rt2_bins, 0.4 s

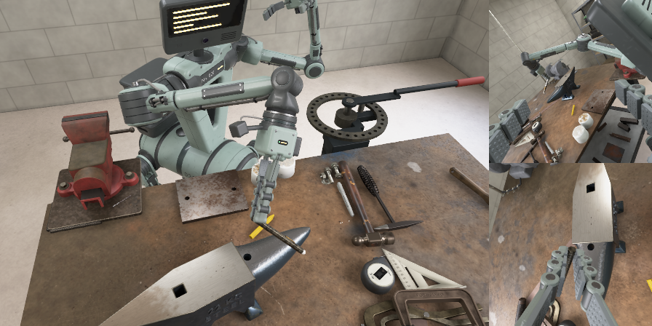R 610 -521 265, 15 -63 -76, -63 54 -56, 10. L 325 112 375, 6 -100 -7, -94 -4 -34, 116. Camera 802 -882 782, -38 61 -69, 85 53 0

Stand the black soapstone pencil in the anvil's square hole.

0 110 89 146 103 172 156 255 128 128 128 128 128 128 0
